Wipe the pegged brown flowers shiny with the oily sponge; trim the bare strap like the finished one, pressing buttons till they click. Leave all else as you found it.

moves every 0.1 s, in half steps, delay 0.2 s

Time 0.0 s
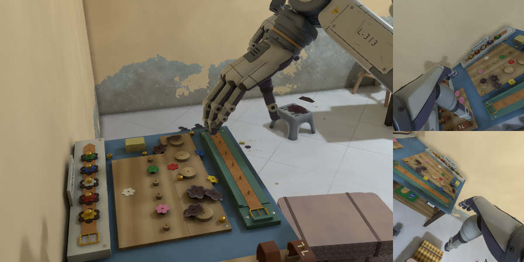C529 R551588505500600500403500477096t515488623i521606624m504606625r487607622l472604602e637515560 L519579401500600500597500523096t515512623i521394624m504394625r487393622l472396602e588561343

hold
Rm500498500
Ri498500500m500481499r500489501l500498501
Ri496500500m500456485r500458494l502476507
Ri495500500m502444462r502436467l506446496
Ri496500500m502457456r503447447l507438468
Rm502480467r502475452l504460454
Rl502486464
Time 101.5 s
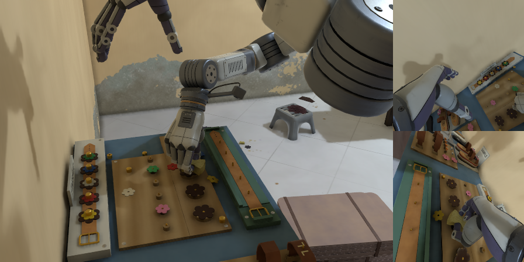C529 R495633443500600500466500406005t517531607i518558609m507544572r491540564l479539558e551592530 L477549405500600500599500514096t515512623i521394624m504394625r487393622l472396602e540531341

R486500550500536500500
R484500550500536500500
R487502544500532500500
R488504537500528500500
R491510527500522500500
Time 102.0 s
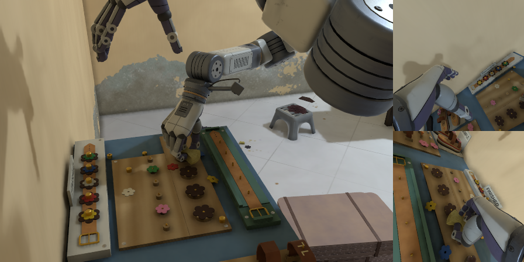C529 R491632455500600500438500421005t517531607i518558609m507544572r491540564l479539558e557591538 L477549405500600500599500514096t515512623i521394624m504394625r487393622l472396602e540531341

R493512517500518500500e509500510
R497516508500512500500
R502516502500508500500
R512512502
R519508507
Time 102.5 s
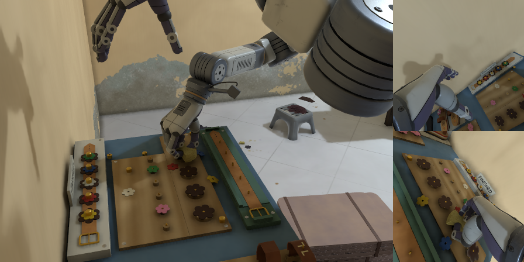C529 R490634459500600500428500431005t517531607i518558609m507544572r491540564l479539558e559591539 L477549405500600500599500514096t515512623i521394624m504394625r487393622l472396602e540531341

R511508520
R494508534
R478506535
R466506533
R462506520502500500500
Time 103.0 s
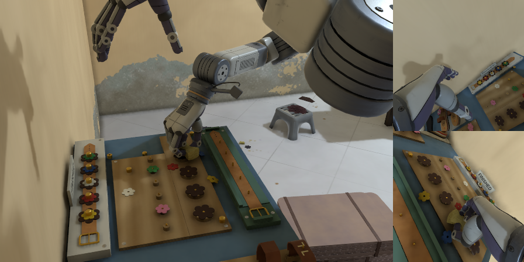C529 R491635463500600499427500431005t518531607i518558608m507544572r491540564l479539558e562590542 L477549405500600500599500514096t515512623i521394624m504394625r487393622l472396602e540531341

R464506506
R478506488
R492504474
R510504463
R525504462
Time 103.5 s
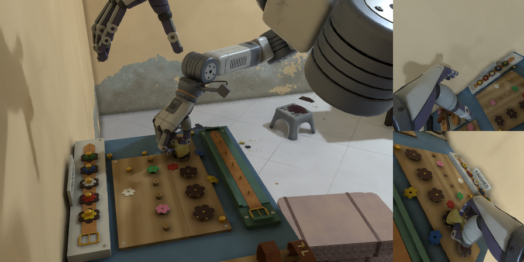C529 R484636464500600500427500431005t518531606i518558609m507544572r491540564l479539558e558590539 L477549405500600500599500514096t515512623i521394624m504394625r487393622l472396602e540531341

R536504467
R539504482
R533504499
R524504514
R508506528
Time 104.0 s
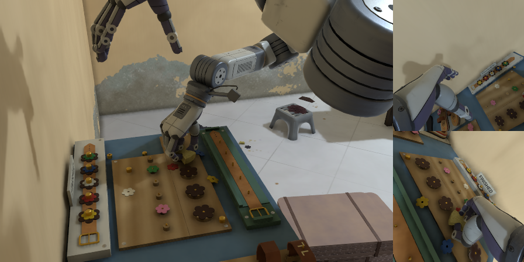C529 R490635458500600500427500431005t517531607i518559609m507544572r491540564l479539558e559592538 L477549405500600500599500514096t515512623i521394624m504394625r487393622l472396602e540531341

R492506537
R475506538
R466504533
R462504520
R466506507
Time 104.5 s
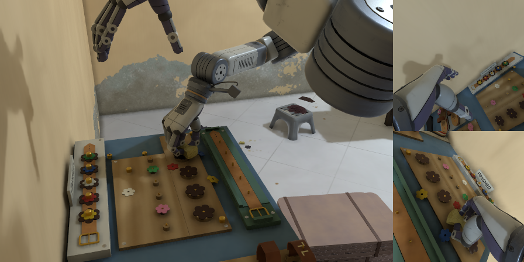C529 R488635465500600500427500431005t518531607i518558608m507544572r491540564l479539558e561589542 L477549405500600500599500514096t515512623i521394624m504394625r487393622l472396602e540531341

R478506486
R492504472
R510504463
R524504463
R536504467
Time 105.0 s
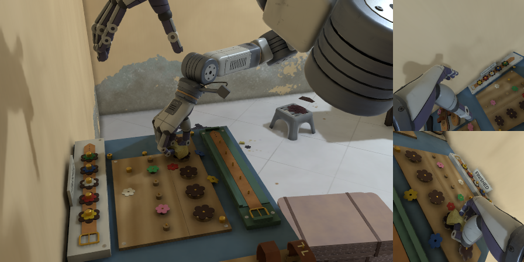C529 R484636463500600500427500432005t517531606i518558609m507544572r491540564l479539558e558590539 L477549405500600500599500514096t515512623i521394624m504394625r487393622l472396602e540531341

R540504480
R535504498
R524504514
R507506530
R492506537
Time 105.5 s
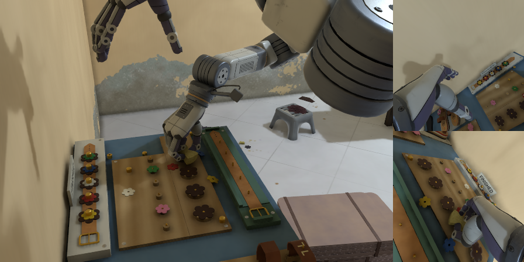C529 R492635459500600500427500431005t517531607i518558609m507544572r491540564l479539558e561592540 L477549405500600500599500514096t515512623i521394624m504394625r487393622l472396602e540531341

R475506538
R466506533
R466504523
R472504510
R479506503
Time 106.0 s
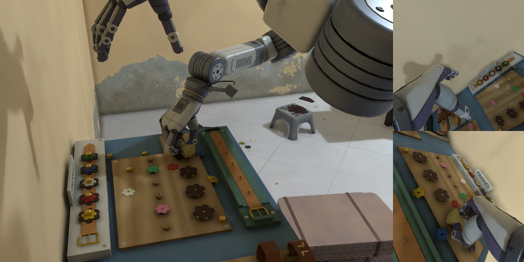C529 R487635466500600500427500431005t518531607i518558608m507544572r491540564l479539558e561589542 L477549405500600500599500514096t515512623i521394624m504394625r487393622l472396602e540531341

R488506502
hold
hold
R497496504
R497486506500498500500
R496482510500490500500
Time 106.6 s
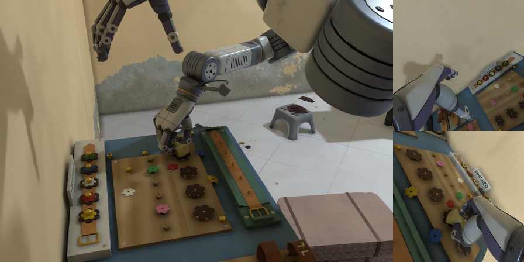C529 R485635466500600500427500431005t518531607i518558609m507544572r491540564l479539558e559589541 L477549405500600500599500514096t515512623i521394624m504394625r487393622l472396602e540531341

R500484514500480500500
R500490522500472500500
R499494530500466500500
R498498534500464500500
R498500534500464500500
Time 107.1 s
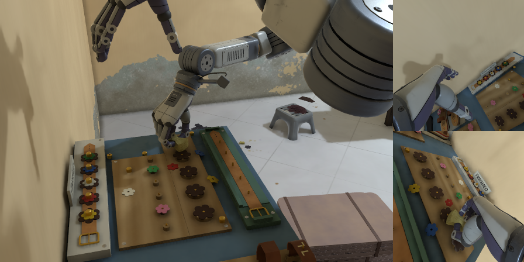C529 R484632469500600500438500421006t518531607i518559609m507544572r491540564l479539558e559585544 L477549405500600500599500514096t515512623i521394624m504394625r487393622l472396602e540531341

R499504528498466500500
R500508524498472500500
R501510516500478500500
R500512510502482500500
R499514504500488500500
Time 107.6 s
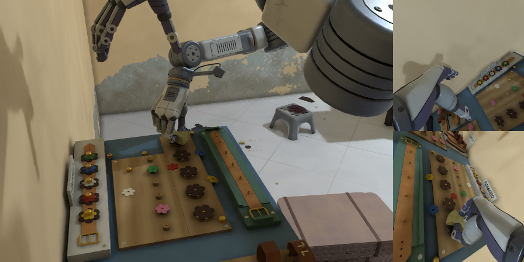C529 R484633476500600499461499408006t518531607i518559609m507544572r491540564l479539558e558582546 L477549405500600500599500514096t515512623i521394624m504394625r487393622l472396602e540531341

R502514500500492498500
R516510501
R530508501
R527508511500500500500
R513506522
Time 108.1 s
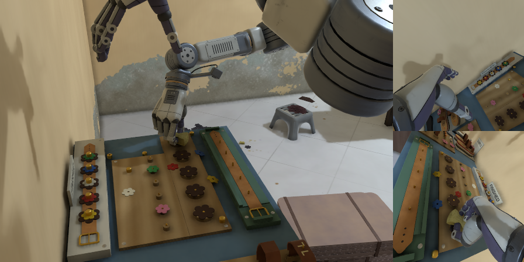C529 R485635478500600500471500404005t517531607i518558609m507544572r491540564l479539558e558583545 L477549405500600500599500514096t515512623i521394624m504394625r487393622l472396602e540531341

R489506529
R473506528
R460506520
R456506509
R460506495
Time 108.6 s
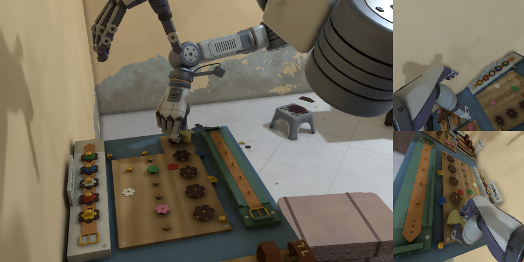C529 R485635482500600500471500404005t518531607i518558608m507544572r491540564l479539558e558582546 L477549405500600500599500514096t515512623i521394624m504394625r487393622l472396602e540531341

R472504485
R492506476
R511504471
R531504475
R541504483e519494519
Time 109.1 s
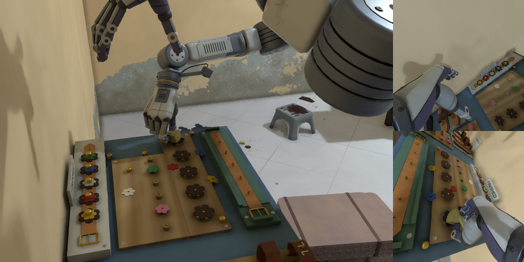C529 R479635480500600500471500404005t518531607i518558608m507544572r491540564l479539558e554583542 L477549405500600500599500514096t515512623i521394624m504394625r487393622l472396602e540531341

R546504493
R542504505
R528506517
R510506526
R489506529
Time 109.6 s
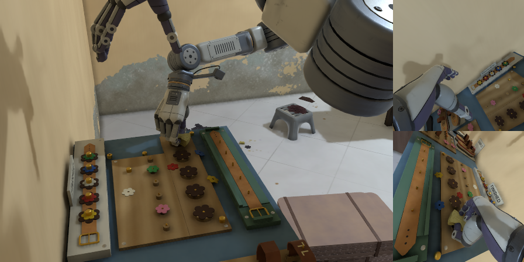C529 R487635477500600500471500404005t517531607i518558609m507544572r491540564l479539558e559582546 L477549405500600500599500514096t515512623i521394624m504394625r487393622l472396602e540531341

R471506528
R460504520
R456504509
R460506495
R472504483
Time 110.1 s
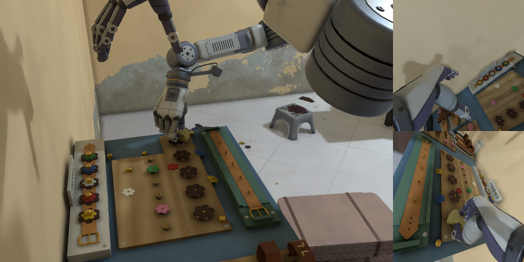C529 R484635483500600500471500404005t518531607i518558608m507544572r491540564l479539558e558582546 L477549405500600500599500514096t515512623i521394624m504394625r487393622l472396602e540531341

R492506476
R511506473
R531506475
R542504481
R546504493
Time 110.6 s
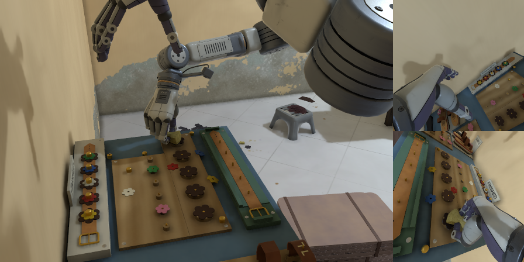C529 R479635479500600500471500404005t518531606i518558609m507544572r491540564l479539558e554583542 L477549405500600500599500514096t515512623i521394624m504394625r487393622l472396602e540531341

R542504505
R528504517
R510504526
R487506530
R471506528
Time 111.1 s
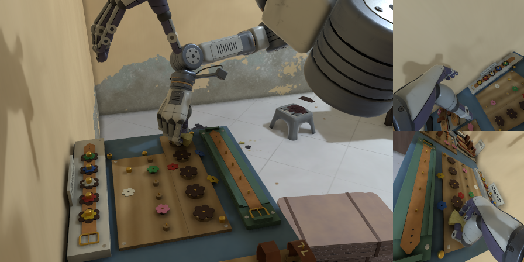C529 R488635479500600500471500404005t517531607i518559609m507544572r491540564l479539558e560582548 L477549405500600500599500514096t515512623i521394624m504394625r487393622l472396602e540531341

R465504518
R466504511
R473506506
R483506503
hold
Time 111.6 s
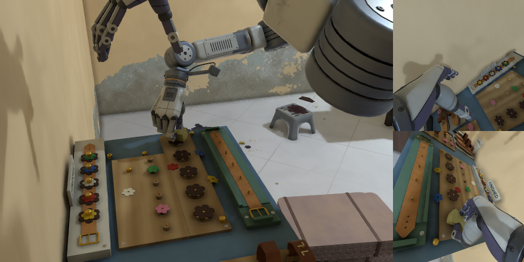C529 R482635483500600499471500404005t518531607i518558608m507544572r491540564l479539558e557582545 L477549405500600500599500514096t515512623i521394624m504394625r487393622l472396602e540531341

R493506503
R495506503
hold
hold
R498500502
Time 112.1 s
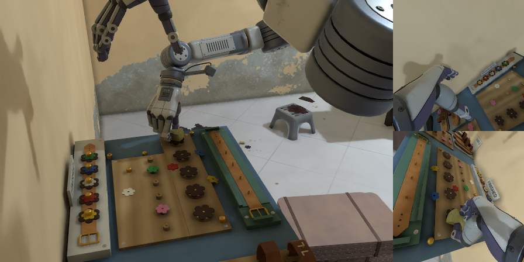C529 R481635483500600500471500404005t518531607i518558608m507544572r491540564l479539558e556582544 L477549405500600500599500514096t515512623i521394624m504394625r487393622l472396602e540531341

R498494502
R493486503500496500500
R486480502500492500500
R468482497500482500500
R448488493502474500500
R428500492502464500500
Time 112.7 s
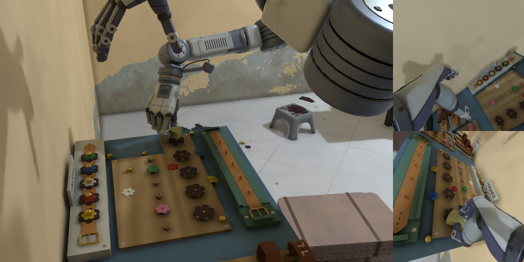C529 R479632483500600500475500403006t518531607i518559609m507544572r491540564l479539558e553581542 L477549405500600500599500514096t515512623i521394624m504394625r487393622l472396602e540531341

R418506492502460500500
R422512493500462500500
R434514495502466502500
R454522496502472502500
R470528499502476502500
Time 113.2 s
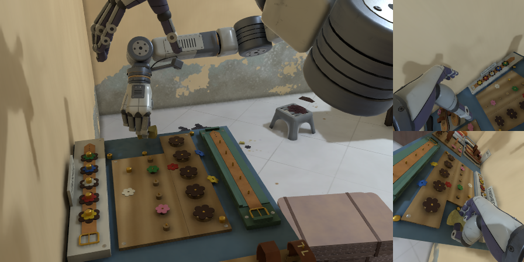C529 R462633482500600500503500400006t518531607i518559609m507544572r491540564l479539558e536578524 L477549405500600500599500514096t515512623i521394624m504394625r487393622l472396602e540531341

R486528502502484500500
R493522503502492500500
R500514502502496500500
R500506502
R500504500500500500500
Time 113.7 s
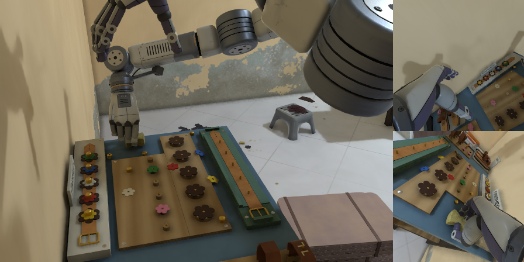C529 R455638481499600500521501402006t518531607i518559609m507544572r491540564l479539558e524570504 L477549405500600500599500514096t515512623i521394624m504394625r487393622l472396602e540531341

hold
hold
hold
hold
hold
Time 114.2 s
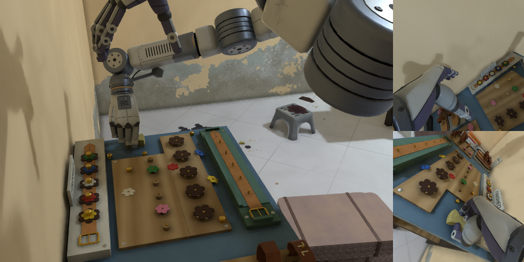C529 R455639481499600501521501402005t518531607i518559609m507544572r491540564l479539558e524569502 L477549405500600500599500514096t515512623i521394624m504394625r487393622l472396602e540531341

R500502502
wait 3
Rt499499500i500499499l500500501
Rt499493501i499508499m500500501r500500501
Rt498488500i498516499m500500502r500500502
Rt498488501i498517499l500500501
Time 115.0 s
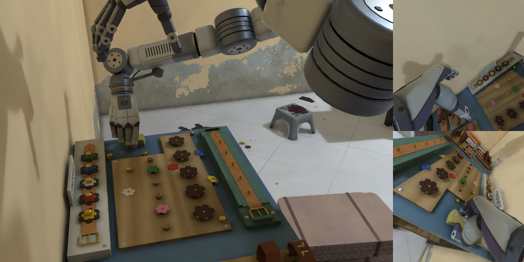C529 R455639481499600501521501402009t517528607i518561609m507544573r491540564l479539558e524569502 L477549405500600500599500514096t515512623i521394624m504394625r487393622l472396602e540531341

Rt498490499i498514498
Rt499496499i499506499
Rt501499499i500501500
hold
Rt501501500
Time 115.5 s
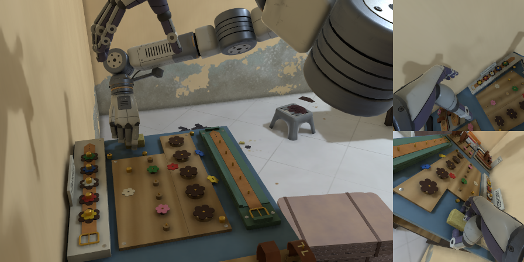C529 R455639481499600501521501402030t516516607i516578607m507544574r491540566l478539559e524569502 L477549405500600500599500514096t515512623i521394624m504394625r487393622l472396602e540531341

Ri500499500
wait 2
R500494500
R500488500
R506480501500504500500
R516474501500508500500
R536474502500514500500
R553480499498518500500e562538602
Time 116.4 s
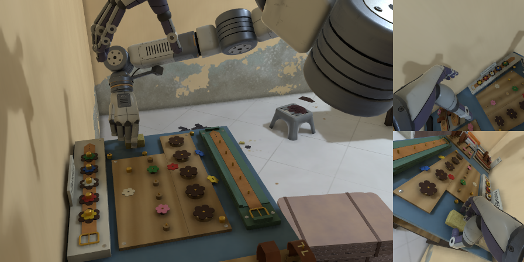C529 R455637481499600501520501402028t516517607i516577608m507544574r491540566l478539559e525571506 L477549405500600500599500514096t515512623i521394624m504394625r487393622l472396602e540531341

R569486497498522500500
R582488495498524500500
R582490495498524500500
R574490494498522500500
R558494495498518498500
